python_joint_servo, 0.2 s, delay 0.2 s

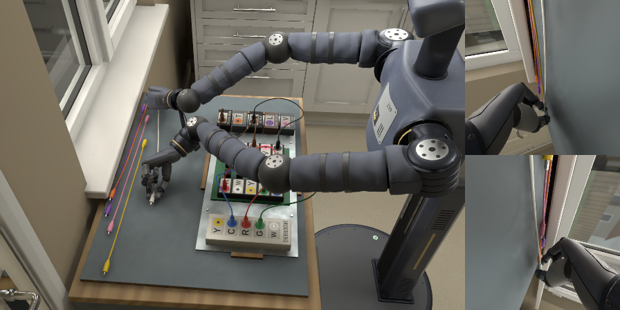R joints 85 12 -116 45 34 -64 35, 779 -278 34, 14 -84 -53, 99 16 0, 0, tips 15 37 125, 16 59 126, 6 45 64, -10 42 58, -22 41 52. L joints 74 -3 -89 43 13 -88 32, 718 133 33, 3 84 -53, -100 4 0, 0, tips 14 -35 125, 16 -57 127, 6 -44 64, -10 -43 57, -22 -41 53. Torso joints 631. Base. Camera 445 889 977, 5 -70 -71, -100 -8 1
right.servo_j([1.484, 0.204, -2.028, 0.792, 0.597, -1.114, 0.604])
right.gripper.move(0.000)
right.move_thumb(0.015, 0.037, 0.125)
right.move_index(0.016, 0.059, 0.126)
right.move_middle(0.006, 0.045, 0.064)
right.move_ring(-0.010, 0.042, 0.058)
right.move_little(-0.022, 0.041, 0.052)
left.servo_j([1.291, -0.048, -1.559, 0.755, 0.228, -1.540, 0.556])
left.gripper.move(0.000)
left.move_thumb(0.014, -0.035, 0.125)
left.move_index(0.016, -0.057, 0.127)
left.move_middle(0.006, -0.044, 0.064)
left.move_ring(-0.010, -0.043, 0.057)
left.move_little(-0.022, -0.041, 0.053)
torso.move(0.631)
base.move(0.000, 0.000, 0.000)

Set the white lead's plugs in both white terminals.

right.servo_j([1.492, 0.207, -2.023, 0.799, 0.599, -1.119, 0.597])
right.move_thumb(0.017, 0.050, 0.121)
right.move_index(0.018, 0.047, 0.122)
right.move_middle(0.006, 0.045, 0.063)
right.move_ring(-0.010, 0.042, 0.057)
right.move_little(-0.021, 0.041, 0.052)
left.servo_j([1.298, -0.045, -1.554, 0.763, 0.230, -1.548, 0.548])
left.move_thumb(0.016, -0.050, 0.120)
left.move_index(0.018, -0.044, 0.123)
left.move_middle(0.006, -0.045, 0.063)
left.move_little(-0.021, -0.042, 0.052)
